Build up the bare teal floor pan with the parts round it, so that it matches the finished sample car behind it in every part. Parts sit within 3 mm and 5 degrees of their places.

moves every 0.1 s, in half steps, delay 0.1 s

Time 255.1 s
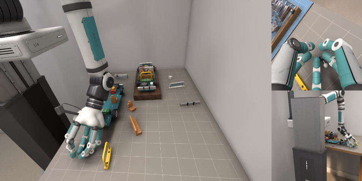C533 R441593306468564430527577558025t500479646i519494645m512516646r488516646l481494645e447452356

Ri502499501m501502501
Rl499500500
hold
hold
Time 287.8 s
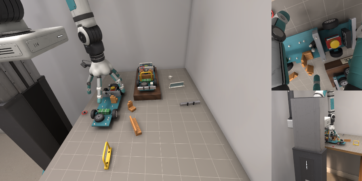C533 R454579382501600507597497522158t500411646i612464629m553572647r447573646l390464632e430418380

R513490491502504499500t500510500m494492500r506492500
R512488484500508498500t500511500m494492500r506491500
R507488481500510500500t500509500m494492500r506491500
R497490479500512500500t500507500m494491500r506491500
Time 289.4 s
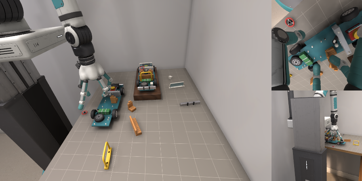C533 R446578368500600502600500493064t500451647i613464629m521529638r479529638l390464632e426415373

R476510488498510501500t500511491m497496497r503496497
R476510490500510500500t500511488m498497499r502497499
R476510490500508500500t500510491m498496500r502497500
R476510488498508500500t500510495
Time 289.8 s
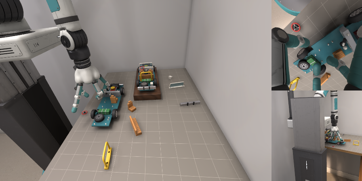C533 R441580366500600501599500485045t500466636i613464629m517524633r483523633l390464632e427417370

R478512491498508500500t500502501i499500501m499498499r501498499l498499498
R477514492500508500500t500498501i495501504m498498498r502497498l501500500
R477514492500508500500t500497499i501500500m499500500r501499500l497499497
R477514492500508500500t500502498
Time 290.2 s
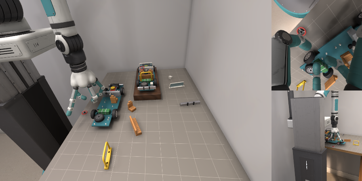C533 R436583364500600500598500479038t500469635i610464631m515520632r485520632l392465633e428419367

R479514493500508500500t500504498r499501501
R479516493500508500500t500506498i498500501m499499499r501499499l498499498
R479518495500506500500t500502500i500499500m500499500r500501500l497499497
R481518495500506500500t500501500r501499500
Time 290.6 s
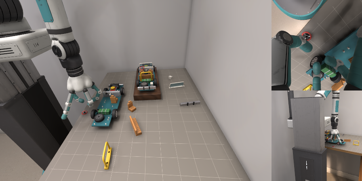C533 R432587362499600500596501473035t500474632i611464630m515520632r485520632l390464632e430422364

R480518497500506500500t500501501m500500501r500500501l496499496
R480518497500506498500t500501500
R480518497500506498500i500501500
R482518498
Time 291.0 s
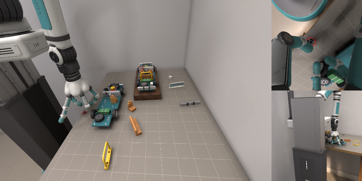C533 R428591362500600500595500469034t500474633i613463629m515520633r486520633l390464632e432426360

R484520498500504500500l497499497
R486520499i503499497
R486518499500502500500l496499496
R488516499500502500500
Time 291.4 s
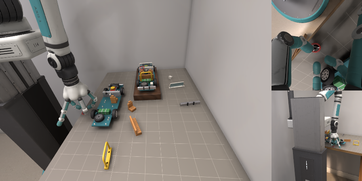C533 R425595362500600500594500467034t500475633i611464631m515520633r485520633l390464631e435431356

R492512500i502499498
R496510501l497499497
hold
R500502500
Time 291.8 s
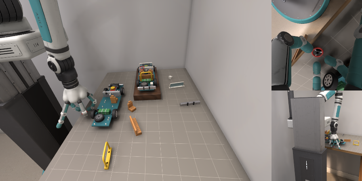C533 R424598362500600500594500466034t500475633i613463629m515520633r485520633l389464631e437435354

hold
hold
hold
R498506500
R498512501
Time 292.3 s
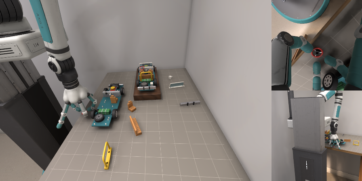C533 R424599362500600500594500466034t500475633i613463629m515520633r485520633l388464630e437435354

R500514502
R500510500t500502500m499499499r501499499l499499499
R498506500t500502499i499500501m499498499r501498499l499500499
R496502499498502500500t500501500r501498500
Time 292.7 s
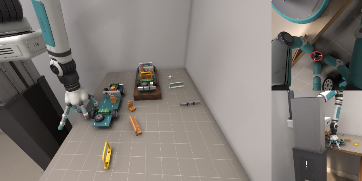C533 R424601362500600500594500466033t500476632i613463629m514520633r486520633l388464630e439438354

Rt500503500m497496500r502496500l499500499
R498498500500500500500t500504500m497496500r503496500
Rt500504500m497496500r503496500
Rt500504500m497496500r503496500
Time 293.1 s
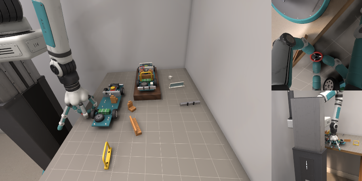C533 R424602362500600500594500465025t500479632i612463629m512516633r488516633l388464630e439439354

Rt500500499m499499499r501499499
Rt500502498i498501502m499498498r501498498l504501503
Ri495502504l506502505
Rt500504498i494502505m498498498r502498498l506502505
Rt500503499i495502504m498498499l506502505
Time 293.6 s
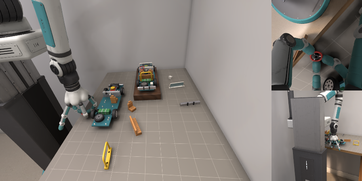C533 R424602362500600500594500466023t500479632i609465633m512515632r488515632l392465633e439439354

Ri494502505l506502505
Ri494502505l506502504
Ri494502505l505501504
Ri496501503l504501502
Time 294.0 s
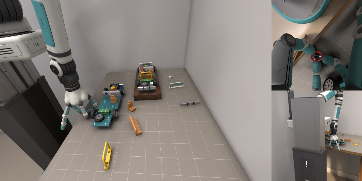C533 R424601362500600500594500466023t500480632i606466635m511515633r489515632l399467638e439439354

Ri497501502l503501502
R500498500i498501501l501500500
R500496500i497501502l501500501
R498494500i495502504
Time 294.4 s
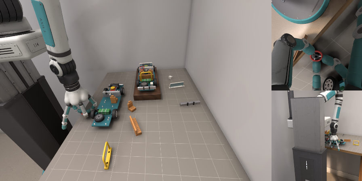C533 R424601362500600500594500466022t500480632i605466636m511515633r489515632l401468640e439438354

R498490501i494502504
R500482500
R506472499500498500500i498501501l499500499
R523460499500494500500i498500501
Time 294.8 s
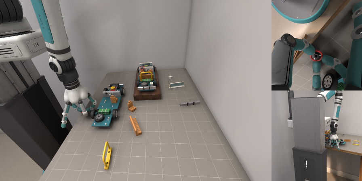C533 R425598362500600500594500466022t500480632i599468640m511515633r489515632l402468641e438436355

R543448500499488498500
R563438503499478496500l501500500
R573432505498466493500
R574436507495454486500
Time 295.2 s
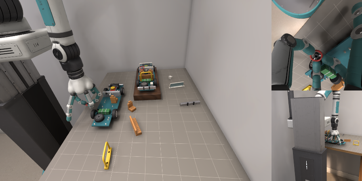C533 R436587362502600499598498478022t500480632i598468641m511515633r489515632l402468640e432424363

R568444508494448482500
R555458509494450480500
R545468509497454479500
R539474509499452477500
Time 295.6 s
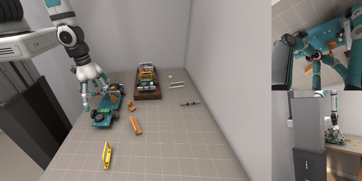C533 R450576364515599498598485515022t500480632i597468641m511515633r489515632l403468641e424414371

R539478509502450474500
R537482511506448473500m498498498r501499500
R534486512510448474500
R528490511514448477500
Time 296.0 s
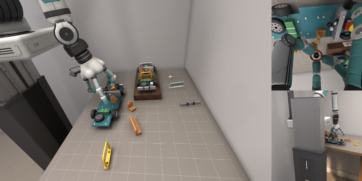C533 R459571367533594509581467549022t500480632i597468641m511515632r489515632l403468641e420412369

R522494511515448479500
R515500514514446483500
R511504513513444487500
R503510513513442491500
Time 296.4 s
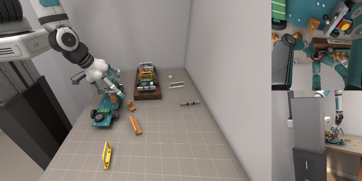C533 R464570370537587533550451572022t500480632i597468641m511515632r488515633l403468641e422416361

R494516515512440495500
R479522518511440498500
R460530519509446504500
R448534519506460510500
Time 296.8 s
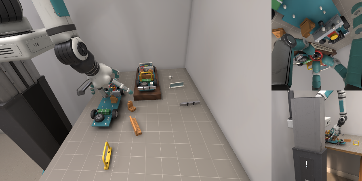C533 R462575374520582553514444581022t500480632i597468641m511515632r488515633l403468641e427423354

R443534513504480511500
R452528511502494511500
R469524511t500503498m498499500r503499499
R485516511499500504500
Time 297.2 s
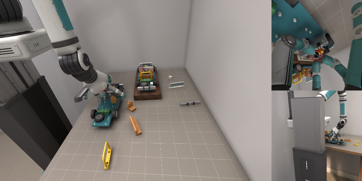C533 R451582377506582557507442581022t500480632i597468641m511515632r488515633l403468641e431430351

hold
R498500501
hold
hold
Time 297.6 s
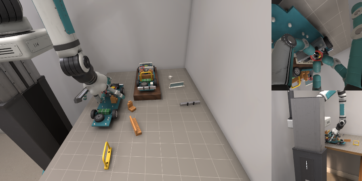C533 R450583378505582557508443582022t500481632i597468641m511515633r489515633l403468641e432432351

R500500502491492494500
R501500504484486490500
R501502506487490493500
R499506506
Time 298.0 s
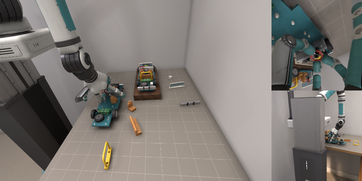C533 R450584379505586552500448586022t500481632i597468641m511515633r489515633l403468641e433430354

R499508506
R499508506
hold
Rt500501499m498497497r502498498
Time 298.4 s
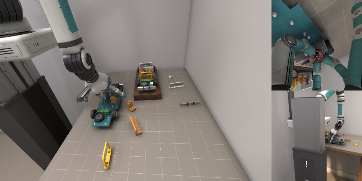C533 R450585380505586551500449586022t500481631i597468641m511516633r489515633l403468641e434431355

hold
hold
Rt500501500m499499500r501499500
Rm500501501r500500501
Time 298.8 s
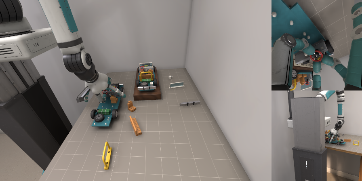C533 R450585380505586551500449586022t500480632i597468641m511515632r489515632l403468641e434431355

Rt500499500r500501501
Rm500501500r499501500
Rt500498500m501501500r499502500
Rm501502500
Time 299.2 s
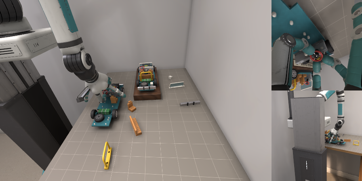C533 R450585380505586551500449586024t500479631i597468641m512516633r488516633l403468641e434431355

Rt500496500m502504500r498504500
Rm502503500r498503500
Ri506498496m502503500l494498496
Rt500500501i510497493m501501500l490497494
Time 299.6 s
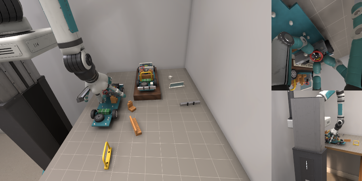C533 R450586380505586551500449586031t500476632i597468641m514519633r486519633l403468640e434431355

Ri512497491l488496492
R499496498i509497493l491497493
R499490494i506498495l495499495
R498482491i504499497l497499497
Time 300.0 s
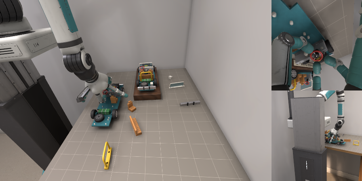C533 R450585380505586551500449586032t500476633i610464632m514520633r486520633l391464632e434431355

R496470491l496499496
R497456495i501500499l498499498
R498460500l497499498
R498480501
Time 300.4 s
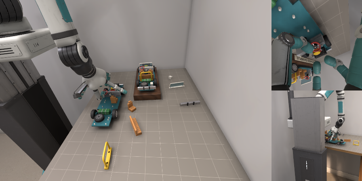C533 R450578378506586551500449586032t500476633i612464630m514520633r486520633l391464632e429425356

Rl497499497
hold
hold
R498498500t500497503i499500501m502502502r498502502l500500501
Rt500484511i493502506m510513511r490513511l507502506
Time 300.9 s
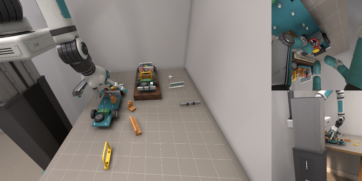C533 R450577379505586551500449586032t500476633i612464630m514520633r486520633l388463630e428423357

Rt500463516i483505512m524532516r476533516l517506512
Rt500447512i477508515m530542513r470542513l522507515
Rt500455504i480507512m527538504r473538504l516505510
Rt500471498m517524497r482525497l508503503
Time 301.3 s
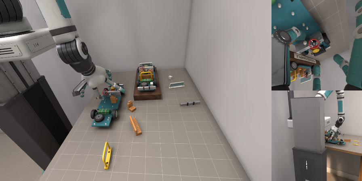C533 R450577378505586551500449586101t500441649i598468640m535547649r466547650l404469643e428423357

Rt500486497m509513497
Rl501500499
Ri499500500m502503499r498502499l500500499
R500494498498504500500
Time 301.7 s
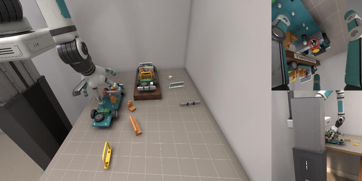C533 R450577378505586551500449586158t500411647i586472647m552572647r448572647l414472647e428423357

R505484497498510500500
R507480498498520501500t500505500i497501500m498497500r502497500l503501500
R509484496495532505500t500508500i493502500m496494500r504494500l507502500
R512488495492542508500t500510500i491503500m495492500r506492500l509503500
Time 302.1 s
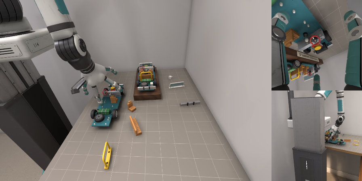C533 R451574378509587549507450586158t500411647i585472647m552572647r448572647l415472647e426421358

R514488493493552511500t500510500i490503500m494492500r506492500l510503500
R514490493493556513500t500508500i490503500m494492500r506492500l510503500
R514492493493556513500t500506500i490503500m494492500r506492500l510503500
R514494493495556511500t500505500i490503500m494491500r506491500l510503500
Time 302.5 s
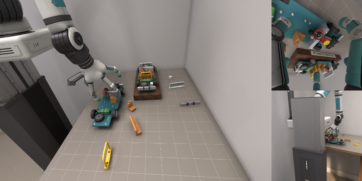C533 R455572376518590539542457580136t500424647i573476647m545562647r455562647l427476647e423417362

R514494493498556510500t500505500i490503500m494491500r506491500l510504500
R514494493498556510500t500506500i490503500m494491500r507491500l510504500
R514496493498556510500t500507500i490504500m493491500r507491500l510504500
R514496495498556510500t500508500i489504500m493491500r507491500l510503500
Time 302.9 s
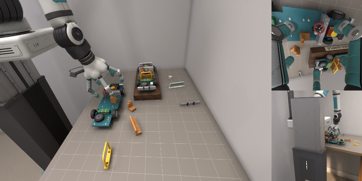C533 R458571375525593527575464555115t500431647i561480647m538552647r463551647l439480647e422414367

R514496493500556510500t500508500i489504500m493491500r507491500l511503500
R516498494500556508500t500509500i489503500m493491500r507491500l511503500
R516498494501556506500t500509500i489503500m493490500r507490500l511504500
R514498493502556507500t500509500i489503500m493490500r507490500l511504500
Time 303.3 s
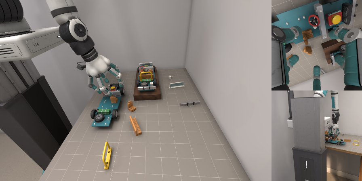C533 R462571373527595515594470519091t500441647i549484647m530541647r471541647l451484647e422413371

R514498493502556507500t500509500i489504500m493490500r507490500l512504500
R516498494502556507500t500510500i488504500m493490500r507490500l512504500
R516500494503556505500t500511500i488504500m493490500r507490500l512504500
R516500494503556505500t500511499i488504499m493491499l512504499
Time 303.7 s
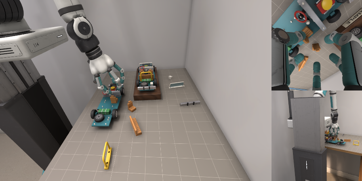C533 R466571371526596505594476477064t500452647i536488647m522530647r479529647l465489647e423413375

R514500491505558505500t500511499i494502499m496495499r504495499l506502499
R514500491505558505500t500511500i495502500m497496500r503496500l505501500
R514502493505556505500t500511500r502498500
R516502494505556505500t500501500i496501499m498497499r502497499l504501499
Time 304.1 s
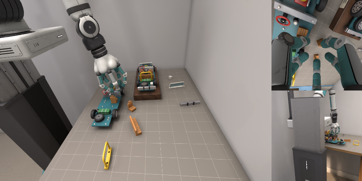C533 R469572370523597497576481438042t500466646i526492647m516522647r484522647l474492647e425414377

R514502493505556505500t500503498i493502497m496494497r504494497l507503497
R514504491505556505500t500502500i500500499m500500499r500500499l500500499
R514506491507556506500t500501500i499500500m500499500r500499500l501500500
R514506493507556506500t500503500i497501499m498497499r502497499l503501499
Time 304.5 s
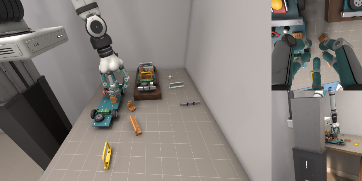C533 R472573368516598493544486411032t500471646i521493645m513518645r487518645l480493645e428416379

R514506493507556506500t500503499
R514508493507556506500
R514510491509556506500t500499501i505499502m503504502r497504502l495499502
R514512491509556506500i504499502m502504502r497504502l496499502
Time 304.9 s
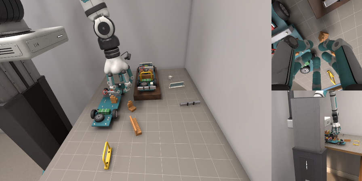C533 R476575367509599492503492400026t500474645i518494644m511515644r489515645l482494645e431419378

R514514491509554504500t500501501i505498502m503505502r497505502l495498502
R513520491509550504500
R512524493509542504500
R508528494505528503500
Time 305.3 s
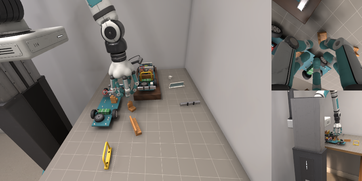C533 R479579365502600497463498407033t500475647i523492646m514520646r486520647l477493647e435424375

R503532495502514500500
R500526498
R500512500500500500500
hold
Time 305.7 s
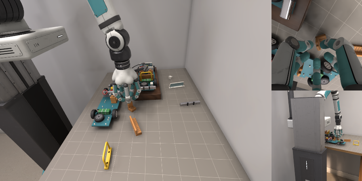C533 R481585365500600500451500413034t500475646i524492647m515520647r486520647l477492647e440429373

hold
R499504498
R497512497500502500500
R496518499
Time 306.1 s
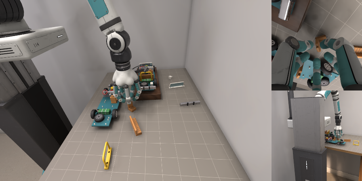C533 R480586365500600500451500413034t500475646i524492647m515520647r486520647l477492647e440430373

R498518500
R498518500
R500516500500500498500t500502500i498501500m499498500r501498500l502501500
R498510500t500505500i495502500m497496500r503496500l505502500
